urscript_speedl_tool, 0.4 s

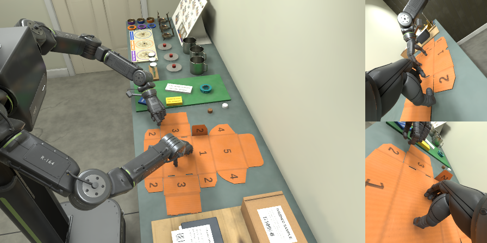R -25 875 711, 0 100 1, 36 -1 93, 55, tips 13 3 104, 17 71 105, 4 71 105, -10 74 102, -24 76 91. L -125 849 878, 12 97 -20, -46 23 86, 18, tips 14 -18 90, 14 -61 91, 5 -36 63, -8 -34 55, -18 -33 50. Base. Camera 889, -1 69 72, 100 2 0

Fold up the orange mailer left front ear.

speedl(in_tool([0.000, 0.000, 0.000, 0.00, 0.00, 0.00]), a=5) # right
rq_move(86) # right
set_thumb([0.000, 0.000, 0.000]) # right
set_index([0.000, 0.000, 0.000]) # right
set_middle([0.000, 0.000, 0.000]) # right
set_ring([0.000, 0.000, 0.000]) # right
set_little([0.000, 0.000, 0.000]) # right
speedl(in_tool([0.010, -0.010, 0.056, -0.01, 0.01, 0.00]), a=5) # left
rq_move(197) # left
set_thumb([0.000, 0.000, 0.000]) # left
set_index([0.000, 0.000, 0.000]) # left
set_middle([0.000, 0.000, 0.000]) # left
set_ring([0.000, 0.000, 0.000]) # left
set_little([0.000, 0.000, 0.000]) # left
set_base([0.000, 0.000, 0.000])
